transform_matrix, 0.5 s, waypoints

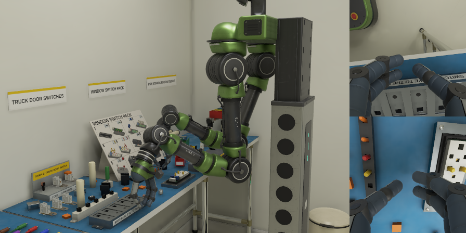R 437 98 62, -8 -8 -99, -98 -17 9, 13, tips 0 -16 146, 12 15 146, -12 14 146. L 276 494 47, 0 0 -100, 21 98 0, 13, tips 0 15 145, 12 -14 147, -12 -15 147. Base. Camera -423 1545 545, 47 -87 -16, -88 -48 -1
right matrix: 0.177 -0.981 -0.081 0.437 -0.982 -0.171 -0.077 0.098 0.062 0.093 -0.994 0.062; gripper: 0.013; thumb: 0.000 -0.016 0.146; index: 0.012 0.015 0.146; middle: -0.012 0.014 0.146
left matrix: -0.979 0.206 -0.004 0.276 0.206 0.979 -0.002 0.494 0.003 -0.003 -1.000 0.047; gripper: 0.013; thumb: 0.000 0.015 0.145; index: 0.012 -0.014 0.147; middle: -0.012 -0.015 0.147
base: 0.000 0.000 0.000

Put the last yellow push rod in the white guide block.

right matrix: 0.176 -0.982 -0.073 0.505 -0.982 -0.171 -0.074 0.105 0.061 0.085 -0.995 0.047; thumb: 0.000 -0.016 0.145
left gripper: 0.012; thumb: 0.000 0.015 0.146
